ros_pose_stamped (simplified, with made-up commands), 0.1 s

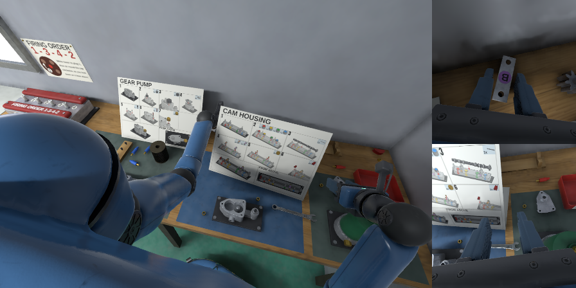R 512 -143 244, 66 27 -70, 39 -92 1, 42. L 736 364 35, 69 -8 -72, -12 -99 -1, 34. Base. Camera 95 39 768, 54 32 -78, 51 -86 0
right_pose: {position: {x: 0.5120, y: -0.1431, z: 0.2442}, orientation: {x: -0.903, y: -0.185, z: -0.380, w: 0.074}}
right_gripper: {position: 0.0421}
left_pose: {position: {x: 0.7358, y: 0.3640, z: 0.0345}, orientation: {x: 0.926, y: -0.059, z: 0.372, w: 0.020}}
left_gripper: {position: 0.0338}
base: {forward: 0.0000, left: 0.0000, turn_left: 0.000}

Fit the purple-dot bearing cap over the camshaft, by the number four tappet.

right_pose: {position: {x: 0.5120, y: -0.1430, z: 0.2442}, orientation: {x: -0.903, y: -0.185, z: -0.380, w: 0.074}}
left_pose: {position: {x: 0.7358, y: 0.3641, z: 0.0346}, orientation: {x: 0.926, y: -0.058, z: 0.373, w: 0.022}}
left_gripper: {position: 0.0000}
